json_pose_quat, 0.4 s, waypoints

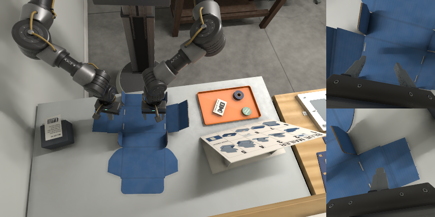R 587 -123 50, 24 -7 -97, -18 -98 2, 0. L 596 98 74, 20 0 -98, -1 -100 0, 77. Base. Camera 862 101 910, -35 5 -94, 2 100 4
{"right": {"position": [0.587, -0.123, 0.050], "rotation": [0.023, 0.988, -0.090, 0.126], "gripper": 0.000}, "left": {"position": [0.596, 0.098, 0.074], "rotation": [0.000, 0.995, -0.005, 0.101], "gripper": 0.077}, "base": [0.000, 0.000, 0.000]}

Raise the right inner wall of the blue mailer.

{"right": {"position": [0.587, -0.226, 0.034], "rotation": [0.045, 0.977, -0.155, 0.137]}, "left": {"position": [0.598, 0.087, 0.019], "rotation": [0.000, 0.995, -0.006, 0.103], "gripper": 0.080}}
